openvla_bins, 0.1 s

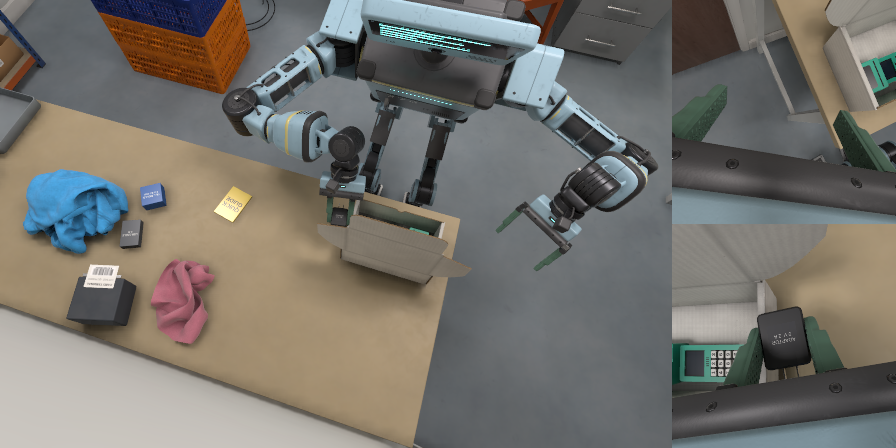R 9 -15 1067, -8 84 53, -99 -13 5, 41. L 439 54 960, -45 65 62, -61 -73 31, 110. Base. Camera 1848, 1 -40 -92

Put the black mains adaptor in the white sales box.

145 139 123 128 131 135 73 128 128 128 128 128 128 255 128 128 128
